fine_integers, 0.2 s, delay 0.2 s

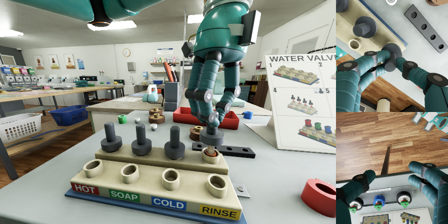R 361 -292 242, 1 0 -100, -52 86 0, 49, tips 0 -34 146, 12 33 147, -12 33 147. L 356 148 127, -1 -1 -100, 98 -22 0, 7, tips 0 13 145, 12 -11 146, -12 -13 146. Base. Camera 172 68 187, 66 70 -28, 73 -68 0
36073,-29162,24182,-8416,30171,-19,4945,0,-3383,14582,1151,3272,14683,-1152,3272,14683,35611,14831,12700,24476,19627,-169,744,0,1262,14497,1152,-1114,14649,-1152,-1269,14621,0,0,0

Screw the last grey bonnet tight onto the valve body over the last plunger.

36071,-29157,24183,-8415,30172,-19,5000,0,-3491,14570,1151,3308,14688,-1152,3309,14688,35557,14774,11905,19667,24417,-156,0,0,413,14132,1151,-272,14294,-1151,-673,14394,9,-13,2
